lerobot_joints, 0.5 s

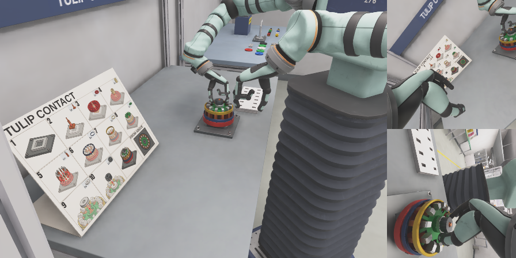R joints 29 76 -57 101 146 -85 -124, 298 -298 109, 20 41 -89, -89 46 2, 24, tips 13 14 104, 13 65 105, 6 36 62. L joints 79 54 -77 115 81 -61 57, 442 54 273, 0 0 -100, -70 71 0, 25, tips 13 -13 104, 13 -66 106, 5 -36 62. Torso joints 399. Base. Camera 832 524 563, -39 -76 -51, -89 46 1
{"right_j1.pos": 29.1, "right_j2.pos": 76.0, "right_j3.pos": -56.8, "right_j4.pos": 100.8, "right_j5.pos": 146.0, "right_j6.pos": -84.9, "right_j7.pos": -124.1, "right_grip.pos": 30, "right_thumb_x.pos": 12.8, "right_thumb_y.pos": 13.6, "right_thumb_z.pos": 104.3, "right_index_x.pos": 12.6, "right_index_y.pos": 64.9, "right_index_z.pos": 104.9, "right_middle_x.pos": 5.5, "right_middle_y.pos": 36.2, "right_middle_z.pos": 62.2, "left_j1.pos": 78.6, "left_j2.pos": 54.3, "left_j3.pos": -76.5, "left_j4.pos": 115.1, "left_j5.pos": 81.1, "left_j6.pos": -61.4, "left_j7.pos": 56.8, "left_grip.pos": 31, "left_thumb_x.pos": 12.9, "left_thumb_y.pos": -13.3, "left_thumb_z.pos": 104.2, "left_index_x.pos": 13.0, "left_index_y.pos": -65.9, "left_index_z.pos": 105.6, "left_middle_x.pos": 5.3, "left_middle_y.pos": -36.4, "left_middle_z.pos": 62.1, "t1.pos": 398.7, "forward.pos": 0.0, "left.pos": 0.0, "turn_left.pos": 0.0}

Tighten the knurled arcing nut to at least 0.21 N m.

{"right_j1.pos": 24.5, "right_j2.pos": 69.0, "right_j3.pos": -50.6, "right_j4.pos": 86.8, "right_j5.pos": 161.5, "right_j6.pos": -105.4, "right_j7.pos": -148.9, "right_grip.pos": 30, "right_thumb_x.pos": 13.2, "right_thumb_y.pos": 13.3, "right_thumb_z.pos": 104.3, "right_index_x.pos": 12.6, "right_index_y.pos": 64.6, "right_index_z.pos": 104.9, "right_middle_x.pos": 5.5, "right_middle_y.pos": 36.6, "right_middle_z.pos": 61.8, "left_j1.pos": 78.6, "left_j2.pos": 54.3, "left_j3.pos": -76.5, "left_j4.pos": 115.1, "left_j5.pos": 81.1, "left_j6.pos": -61.4, "left_j7.pos": 56.7, "left_grip.pos": 32, "left_thumb_x.pos": 13.0, "left_thumb_y.pos": -13.9, "left_thumb_z.pos": 104.2, "left_index_x.pos": 13.0, "left_index_y.pos": -65.2, "left_index_z.pos": 105.7, "left_middle_x.pos": 5.3, "left_middle_y.pos": -36.4, "left_middle_z.pos": 62.2, "t1.pos": 398.9, "forward.pos": 0.1, "left.pos": 0.0, "turn_left.pos": 0.0}
